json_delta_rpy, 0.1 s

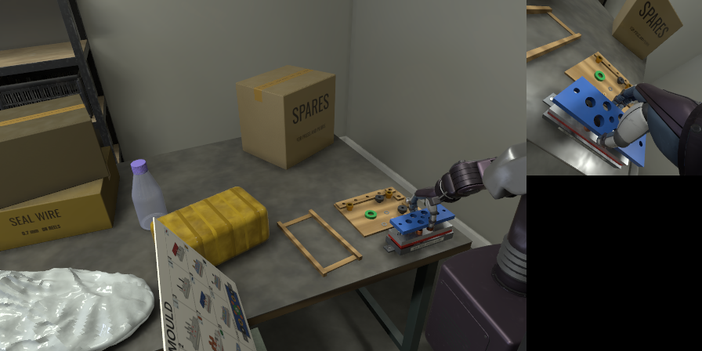R 468 -142 80, 0 0 -100, 99 15 0, 52, tips 13 7 105, 19 71 106, 5 71 105, -9 35 48, -18 35 43. Base. Camera -256 405 741, 84 -14 -52, -20 -98 -7

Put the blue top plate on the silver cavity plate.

{"arm": {"position": {"x": -0.4, "y": -0.2, "z": -0.6}, "grip": 0.46}}
